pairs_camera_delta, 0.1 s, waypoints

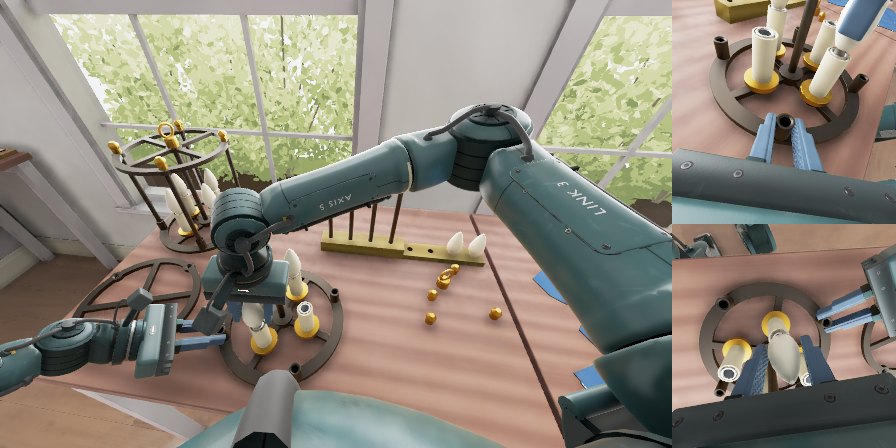R -141 153 421, -15 75 65, -99 -10 -11, 40. L -233 214 487, 80 16 57, 38 61 -70, 20. Base. Camera 514, 0 -75 -66

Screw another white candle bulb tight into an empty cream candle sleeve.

R: position x=+0 y=+1 z=+0 rotation rx=+0.0 ry=+8.9 rz=+7.1 grip=-14 | L: position x=+0 y=+0 z=+0 rotation rx=+0.1 ry=-0.4 rz=-0.1 grip=-5 | base forward=+0 left=+0 turn_left=+0.0
